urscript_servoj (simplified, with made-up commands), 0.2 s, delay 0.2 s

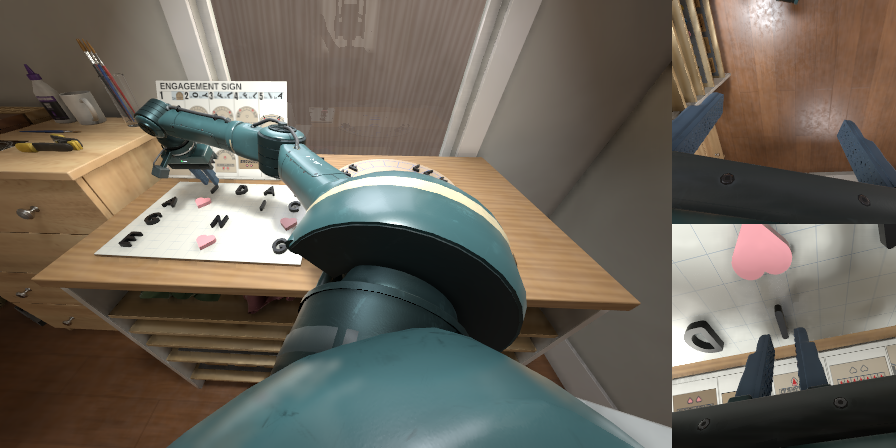R joints 87 46 -78 48 59 -92 75, 597 -528 866, 9 -38 -92, 97 26 -1, 21. L joints 154 34 -120 91 -40 101 -131, 378 175 1136, 0 0 -100, 0 100 0, 110. Torso joints 258. Base. Head -72 40. Camera 56 -81 1196, 24 -73 -64, -95 -31 0
right: servoj([1.5229, 0.8010, -1.3534, 0.8426, 1.0331, -1.5982, 1.3086])
right: rq_move(207)
left: servoj([2.6894, 0.5854, -2.0917, 1.5961, -0.6923, 1.7664, -2.2909])
left: rq_move(0)
set_torso([0.258])
set_base([0.000, 0.000, 0.0000])
set_head([-1.2535, 0.7007])

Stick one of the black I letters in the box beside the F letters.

right: servoj([1.5046, 0.7958, -1.3848, 0.8160, 1.0524, -1.5531, 1.3172])
left: servoj([2.6891, 0.5870, -2.0923, 1.6000, -0.6932, 1.7636, -2.2897])
set_torso([0.260])
set_base([0.000, 0.000, -0.0001])
